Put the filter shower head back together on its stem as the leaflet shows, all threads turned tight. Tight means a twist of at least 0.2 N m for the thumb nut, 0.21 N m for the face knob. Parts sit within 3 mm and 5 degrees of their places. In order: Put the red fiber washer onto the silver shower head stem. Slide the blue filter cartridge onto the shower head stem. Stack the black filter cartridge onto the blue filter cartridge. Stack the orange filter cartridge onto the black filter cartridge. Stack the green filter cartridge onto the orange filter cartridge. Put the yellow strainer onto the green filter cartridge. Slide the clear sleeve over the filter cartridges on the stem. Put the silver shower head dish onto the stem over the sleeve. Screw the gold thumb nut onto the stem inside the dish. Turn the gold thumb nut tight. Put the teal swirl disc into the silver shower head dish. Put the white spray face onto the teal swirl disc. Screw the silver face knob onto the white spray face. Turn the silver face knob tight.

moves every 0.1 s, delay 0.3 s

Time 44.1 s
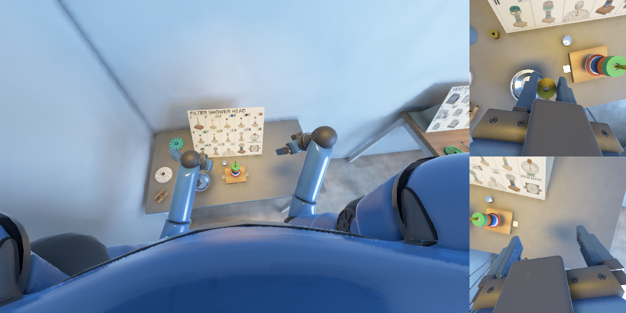C561 R560657348480590539589500545094e554648261 L470680338511593534595500468034e445649244

L552479506499513499500
L543489505499507499500
L532499504
L517502502
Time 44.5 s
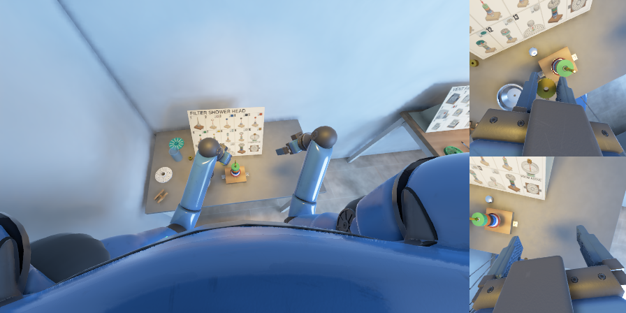C561 R560657348480590539589500545094e554648260 L495668341520593530583500445034e452647256

hold
L500499500
hold
L500501500
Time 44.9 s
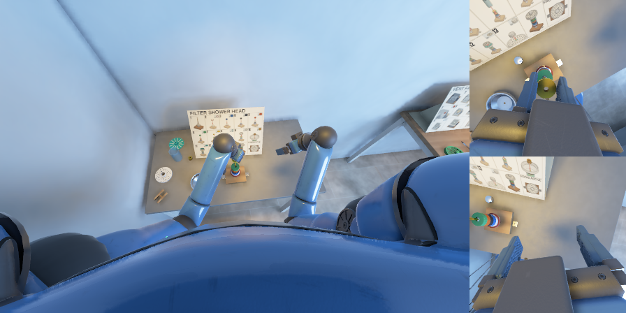C561 R560657348480590539589500545094e554648261 L501668342520593530583500445034e456645260

L500506501
L499513501501501500500
L499518500
L499522500
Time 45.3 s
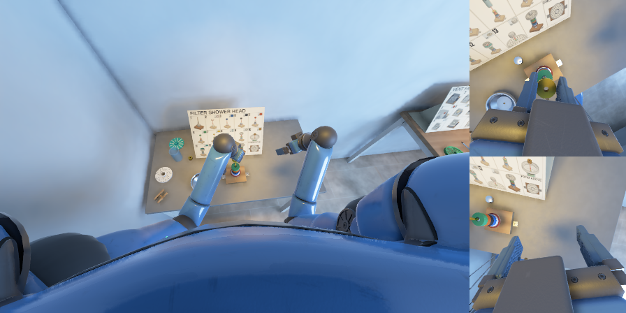C561 R560657348480590539589500545094e554648261 L502670342520593530583500445034e456645260

L500525500
L500526500
L500521500
L500516500
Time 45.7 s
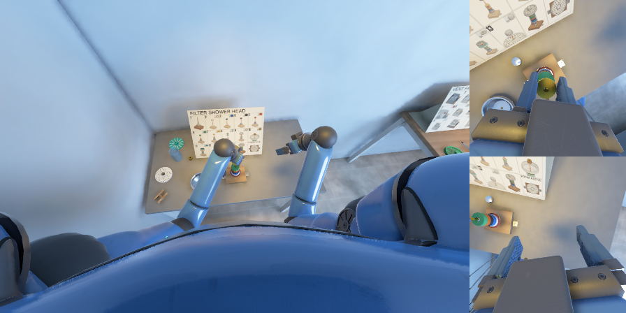C561 R560657348480590539589500545094e554648261 L501679343520593530583500444034e454646257

L500513500
L500511499500500500511
hold
L500501500
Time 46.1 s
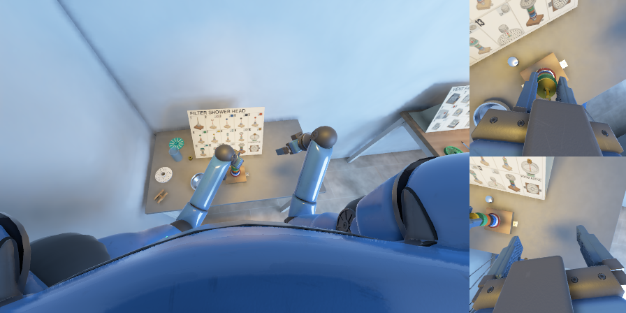C561 R560657348480590539589500545094e554648260 L501687343520593530583500444034e453647255

hold
hold
hold
L500499500
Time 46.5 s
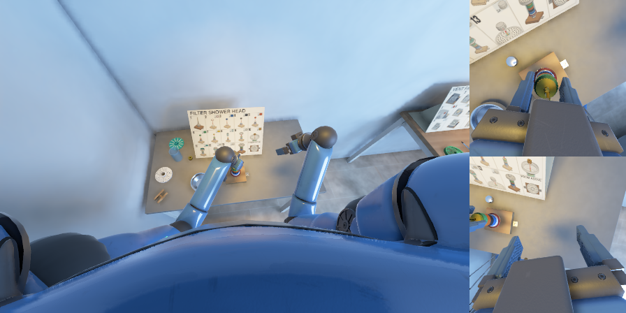C561 R560657348480590539589500545094e554648261 L501689343520593530583500444045e453647255

hold
L500499500
hold
L500499500
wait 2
L493495490
L485490480500499500536
L472490481500497500500
L460493490501494500500
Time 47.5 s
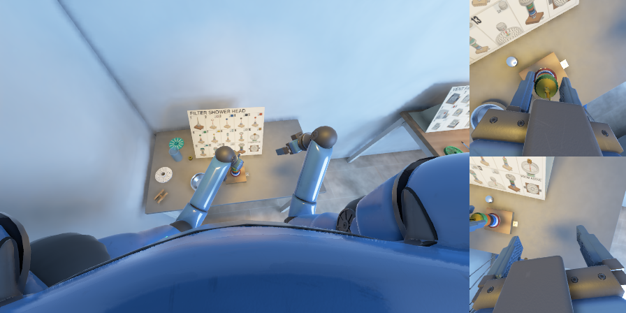C561 R560657348480590539589500545094e554648260 L501688342520593530583500444045e452647253

L451500506502489500500
L447506521502485500500
L445508527502484500500
L445508528503484500500
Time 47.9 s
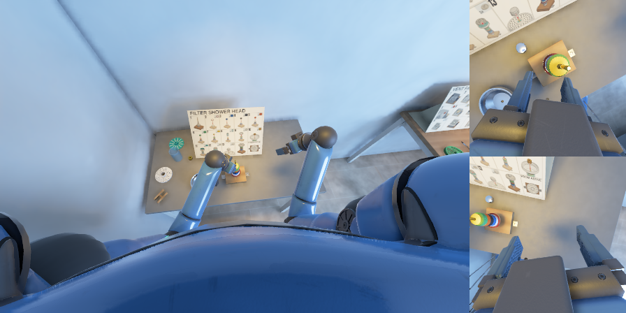C561 R560657348480590539589500545094e554648261 L484685338518592534588501452071e447649245

L444508528503483500500
L444507527503483500500
L444507527503483500500
L444508527503483500500
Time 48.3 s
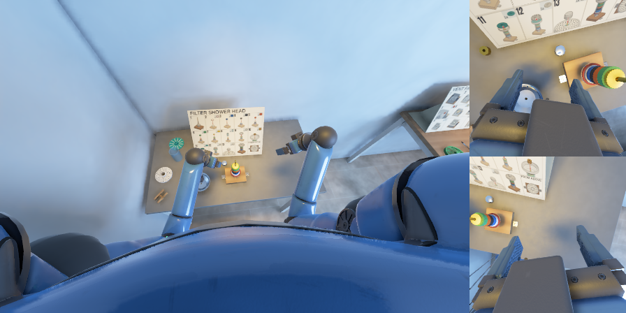C561 R560657348480590539589500545094e554648260 L463688347511591539596501472081e445648247

L444508527503484501500
L444508527503484501500
L444507527503483500500
L446507526503484500500
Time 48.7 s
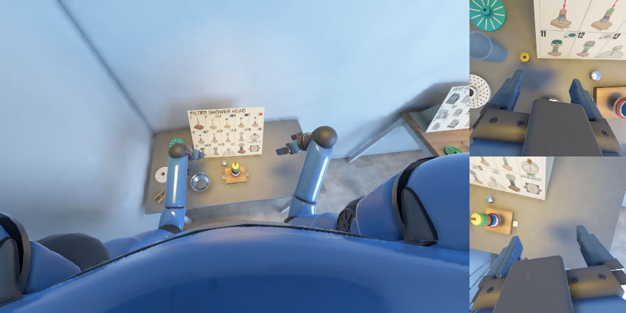C561 R560657348480590539589500545094e554648261 L435692361499589545600501500081e442647255

L456505521502487500500
L468504516502490500500
L483502509501494500500
hold
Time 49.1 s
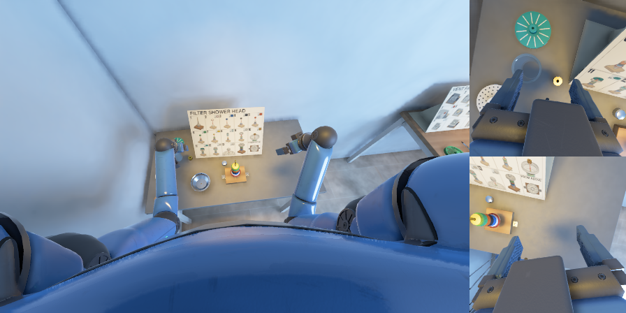C561 R560657348480590539589500545094e554648260 L412695371489588547597500523081e437644266

hold
L501499500
L500501500
L500513500
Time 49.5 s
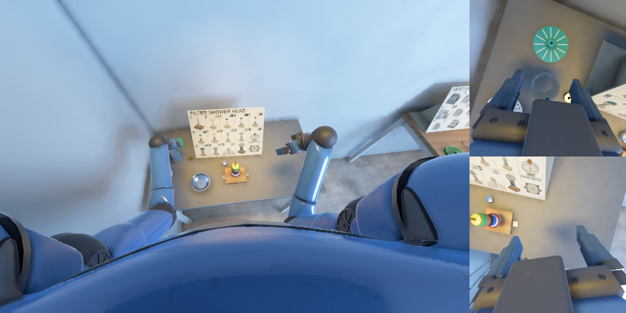C561 R560657348480590539589500545094e554648260 L408696373487587547596500528081e436643269

L501525499
L501527499
L500523499500500501469
L500513499
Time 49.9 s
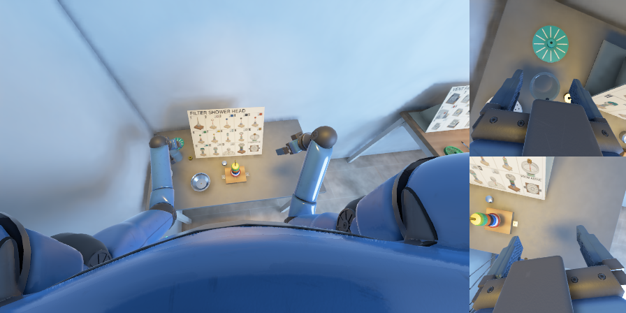C561 R560657348480590539589500545094e554648261 L408702373487587547596500528081e436643269

hold
hold
hold
hold
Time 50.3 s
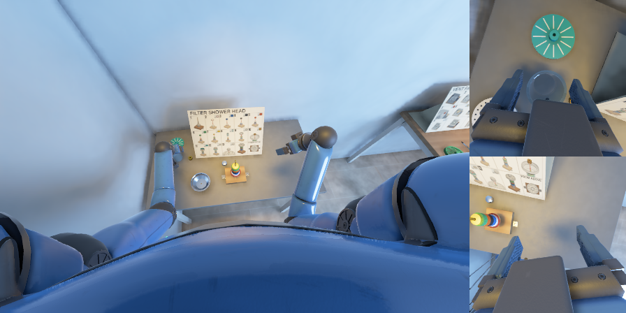C561 R560657348480590539589500545094e554648260 L408708373486587547596501528081e436643269

hold
hold
L500498500500500500492
L500487500
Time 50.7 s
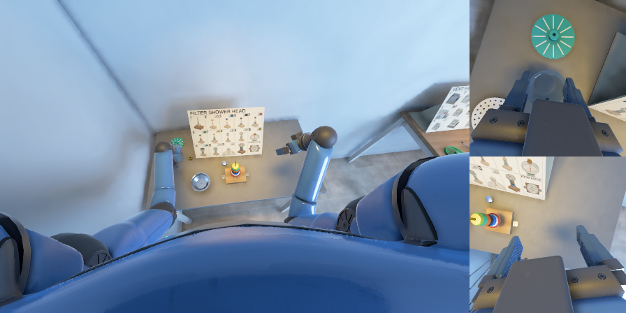C561 R560657348480590539589500545094e554648261 L408708373486587547596500528057e436643269

L503475499500501500500
L516468495500505500500
L531466490500509500500
L542468486500512500500
L549472484500514500500
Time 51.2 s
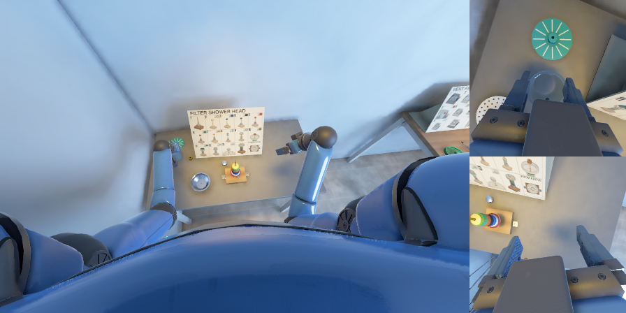C561 R560657348480590539589500545094e554648260 L410701373487587547596500526057e437644267

L552474484500516500500
L552474484500516499500
L551474483500516499500
L551474483500516500500
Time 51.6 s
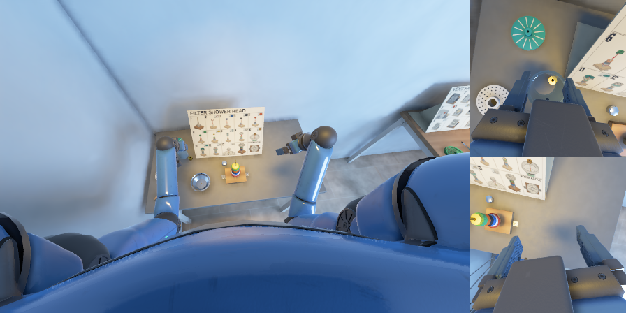C561 R560657348480590539589500545094e554648261 L428687367495587549600501508057e442646258

L552473483499515500500
L552473483499515500500
L552473483500516499500
L552474483500516499500
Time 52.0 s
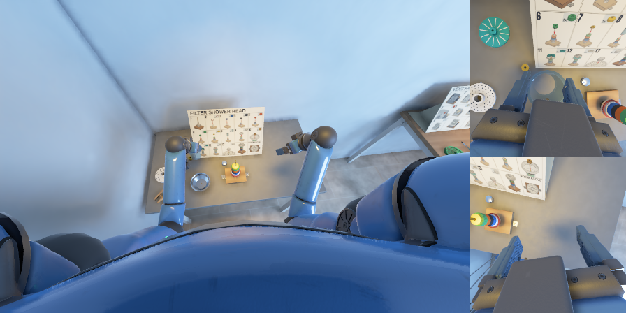C561 R560657348480590539589500545094e554648261 L451676359507587548599501484057e445647254

L552474483500516500500
L552474483500516500500
L552477483500514499500
L551482483499511499500
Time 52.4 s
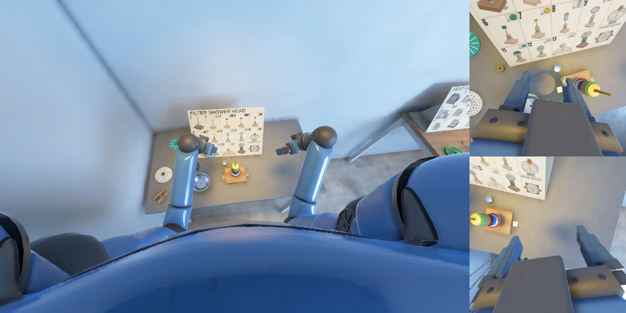C561 R560657348480590539589500545094e554648261 L473664351518587545592501462057e448647255

L543492485499506500500
L531500489
L516502495
L505500499
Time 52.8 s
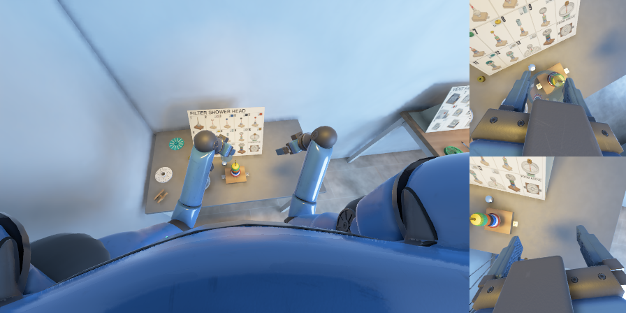C561 R560657348480590539589500545094e554648261 L496655344526588541584500445057e454646258

hold
hold
hold
hold
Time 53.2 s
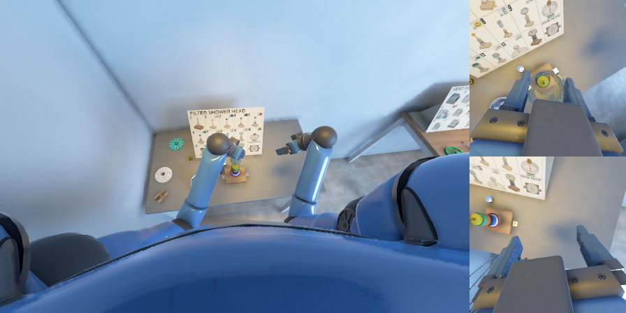C561 R560657348480590539589500545094e554648261 L502656342526588540583500445057e455646258

L499511500500501499500
L498523500
L498532500
L499537499
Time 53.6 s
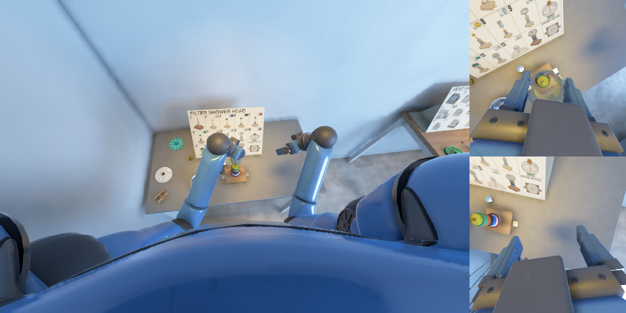C561 R560657348480590539589500545094e554648261 L502658342527588540583500444057e454646257

L500539499
L501540499
L501538500
L500535500
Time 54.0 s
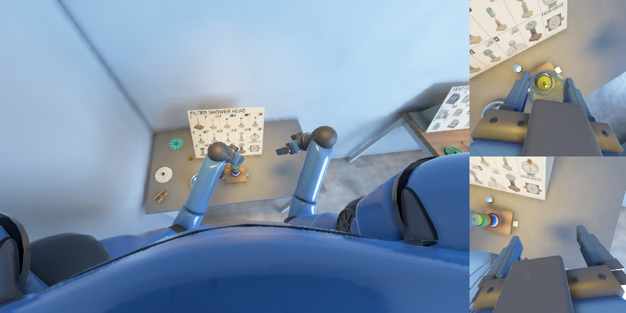C561 R560657348480590539589500545094e554648261 L501674342528587540583499444057e451648251

L499526500
L499517499
L500512499
L500511499500500500513
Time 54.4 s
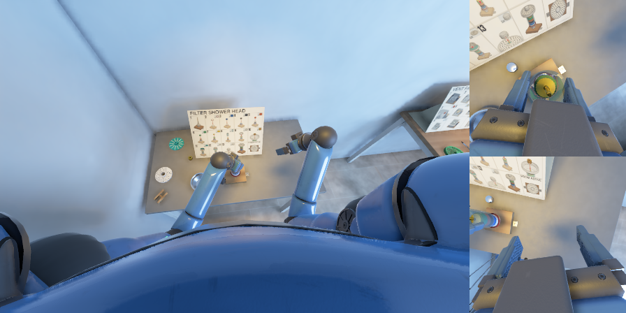C561 R560657348480590539589500545094e554648261 L501689342528587540583500444057e449648248

L500506500
L500501500
hold
hold
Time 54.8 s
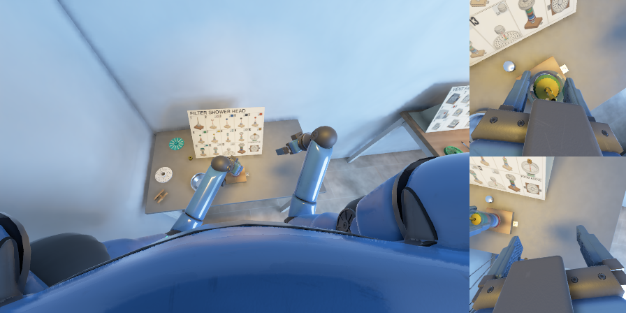C561 R560657348480590539589500545094e554648261 L501693342528587540583500444070e449648247

hold
L493494490
L483490479500499500460
L467494474499494500460
L452499476498489501460
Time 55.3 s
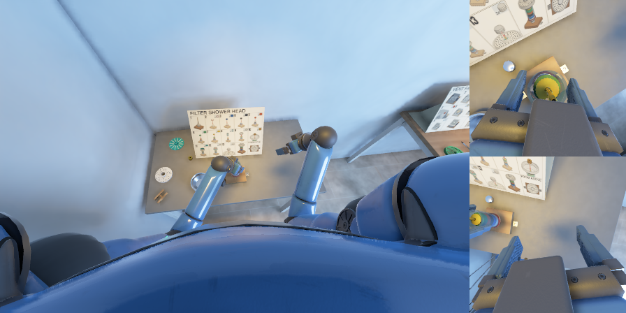C561 R560657348480590539589500545094e554648260 L500692340528587540583500444070e448648245

L443507484497484501500
L439514492496480501460
L437518496495478502500
L436519497495477502500
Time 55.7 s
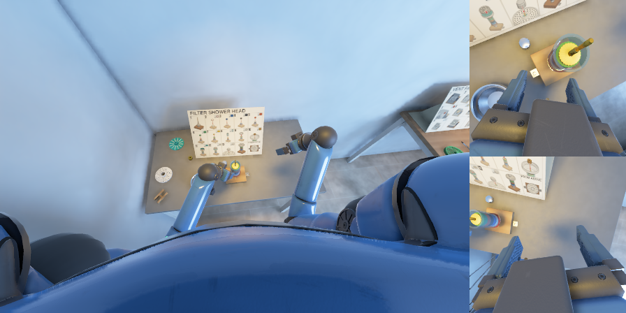C561 R560657348480590539589500545094e554648261 L481692331521589541590499457053e442649232

L437518496496477502500
L439517495496478502500
L449514495496482502500
L462510497497486502500
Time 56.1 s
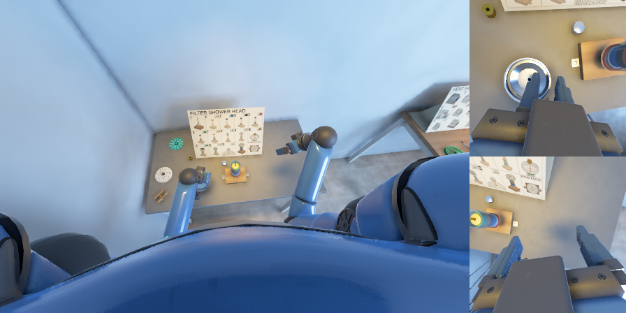C561 R560657348480590539589500545094e554648260 L453700329506592540599498490028e443648226

L479505499499492501500
hold
hold
hold
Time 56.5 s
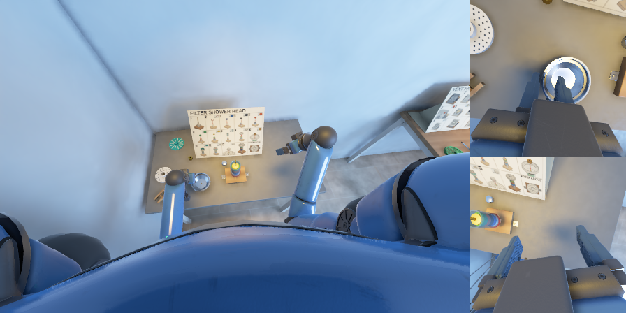C561 R560657348480590539589500545094e554648261 L437704327497593536599499510028e445648226

L500512500
L500524500499500501500
L500526499
L500522500500500500472
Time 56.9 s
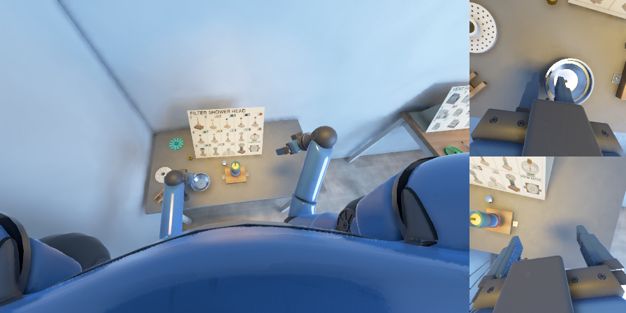C561 R560657348480590539589500545094e554648261 L437706327496593536599500511028e445648227

L500512500
L500503500
hold
hold
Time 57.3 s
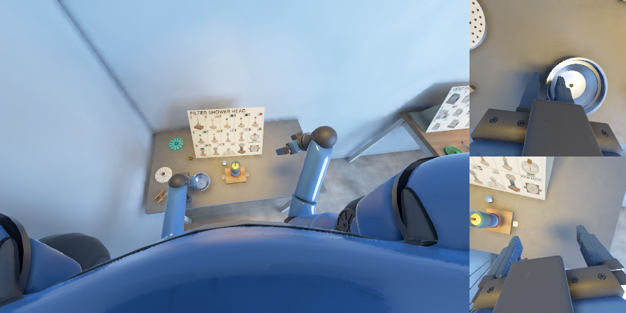C561 R560657348480590539589500545094e554648260 L437715327496593535599500511028e445648227

hold
hold
hold
L500497500
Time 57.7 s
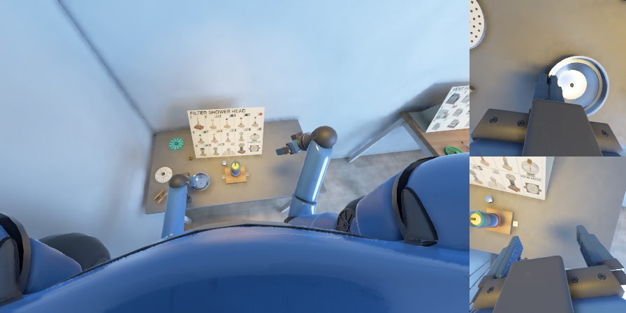C561 R560657348480590539589500545094e554648261 L437715327496593536599500511005e445648228

L501485500
L503471501500501500500
L513458504500505500500
L524449508500510500500
L532447512500514500500
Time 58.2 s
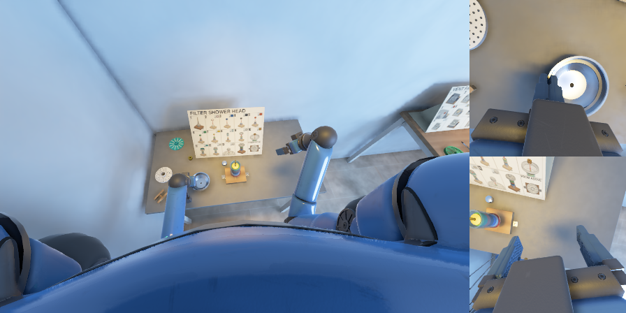C561 R560657348480590539589500545094e554648260 L437711327496593536599500510005e445648227

L537449515500515500500
L540452516500515499500
L543454516499515499500
L546456517499515499500
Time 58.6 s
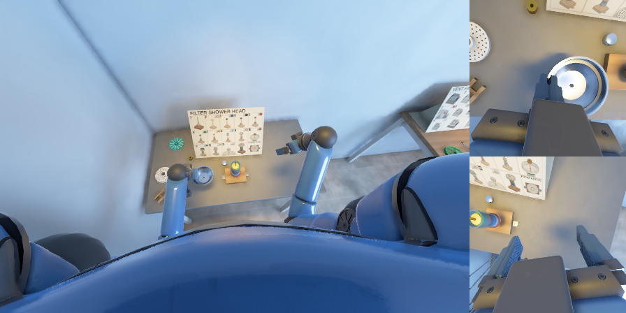C561 R560657348480590539589500545094e554648261 L450687332502593536600501491005e444649233

L547460518500514500500
L547469518500513500500
L545479516500511499500
L539490514500507499500
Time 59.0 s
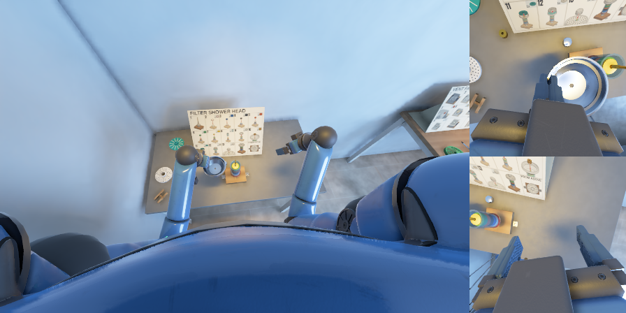C561 R560657348480590539589500545094e554648261 L467670338509594534596501472005e447648250

L531499512
L518502507
hold
hold
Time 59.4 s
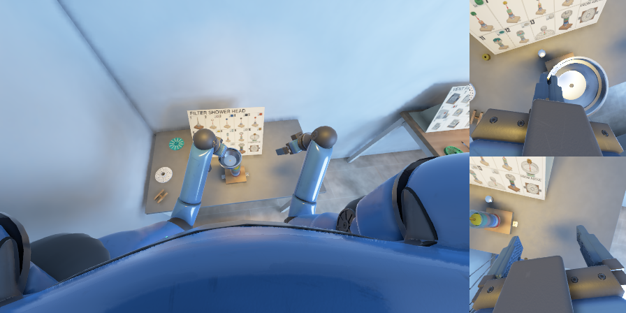C561 R560657348480590539589500545094e554648260 L487663346514594532591501459005e453645261

hold
hold
hold
L500500500
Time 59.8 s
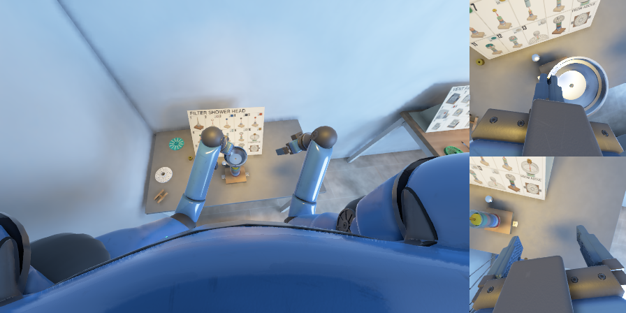C561 R560657348480590539589500545094e554648261 L489663347514593533591500460005e454645262

hold
hold
hold
L499505499502500498500
L499511498504500497500
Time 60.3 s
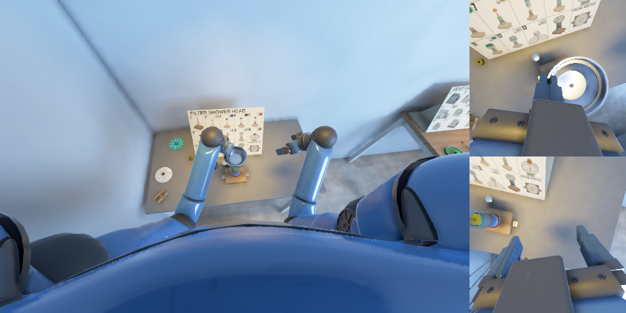C561 R560657348480590539589500545094e554648260 L488663347514593533591500460005e454645262

L499513498504500498500
L499514499
L500514499
L500514500
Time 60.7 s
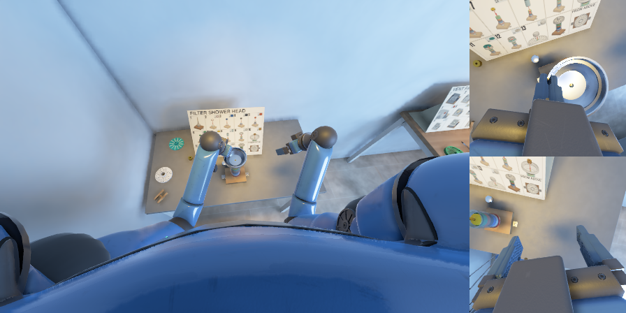C561 R560657348480590539589500545094e554648261 L488668346517592537591500460005e452646257

L500514500
L500514500
L500514499
L500513499500500500511
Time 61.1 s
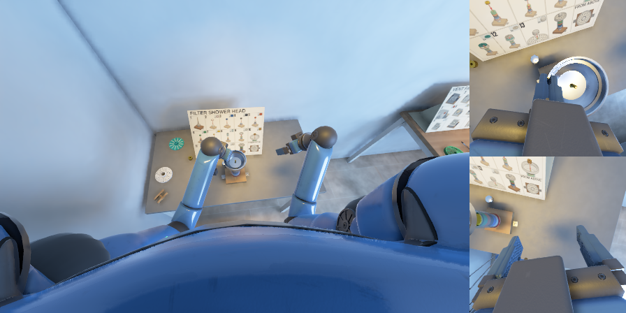C561 R560657348480590539589500545094e554648260 L488674346516592537591500460005e451647254

L500508499
hold
L500499500
hold
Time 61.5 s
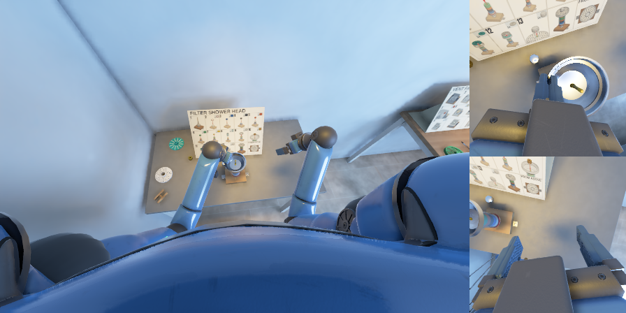C561 R560657348480590539589500545094e554648261 L488679346516591537592500460005e450647253

hold
hold
hold
L496489495
L492481492500499500500
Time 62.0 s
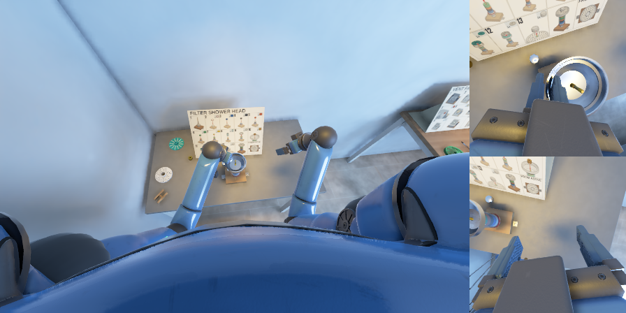C561 R560657348480590539589500545094e554648261 L488679346517592537591500460016e450647253

L488486496499493499500
L483495502497486498500
L477503508496478497500
L473510512495471496531
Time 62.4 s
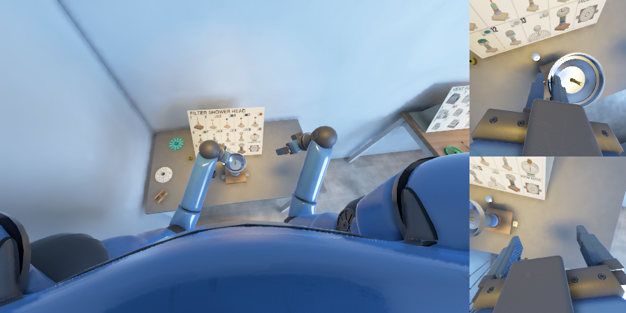C561 R560657348480590539589500545094e554648261 L485673344515592537593499464016e449648252

L471512514494468495500
L471512513494468495500
L471511512495468495500
L471511512495467495500
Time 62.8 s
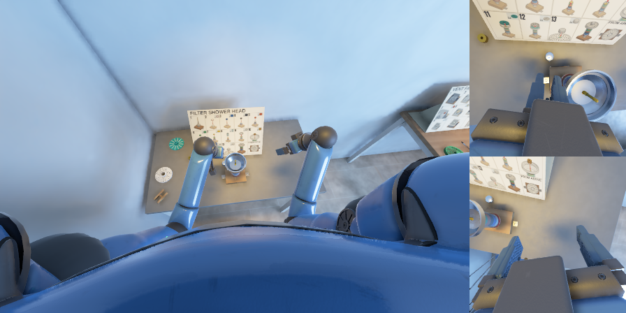C561 R560657348480590539589500545094e554648260 L472677349506594533599491510023e449647256

L471512512494467496500
L472511512494468496500
L472511512495468495500
L472512512495468495500
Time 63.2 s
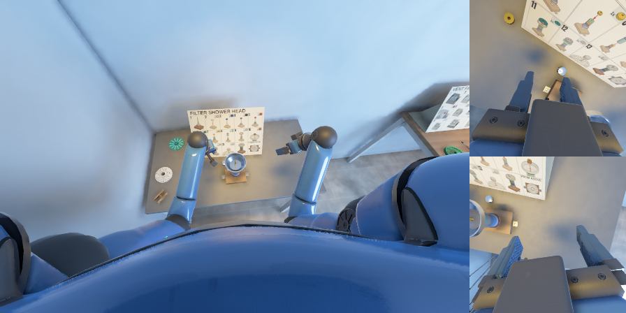C561 R560657348480590539589500545094e554648261 L459683355497597526581487557047e448645262

L472512512494468495500
L473511512494468495500
L473511512495468496500
L473511512495468496500
